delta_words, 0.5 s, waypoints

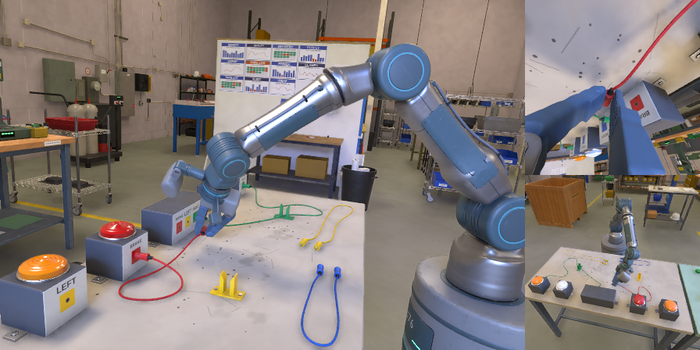R -129 332 828, -27 84 47, -96 -29 -3, 12. Base. Camera 384, 2 22 98, 100 -7 0

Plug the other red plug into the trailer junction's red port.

R left 2 up 24 ccw 22 close 12 B500500500
